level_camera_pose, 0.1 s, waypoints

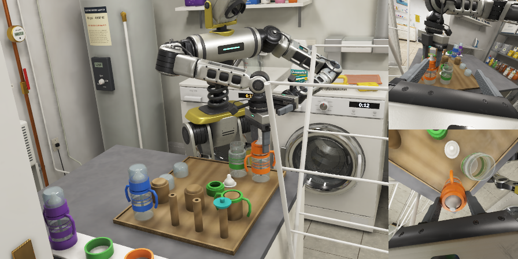R 173 525 1193, 0 100 0, -37 0 93, 56. L 221 459 1362, -72 1 -70, -70 0 72, 110. Base. Camera 655, -3 36 93, 100 8 0
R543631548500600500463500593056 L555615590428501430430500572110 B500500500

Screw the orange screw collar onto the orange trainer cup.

R543632548500600500495500600069 L555615590429500430430500571110
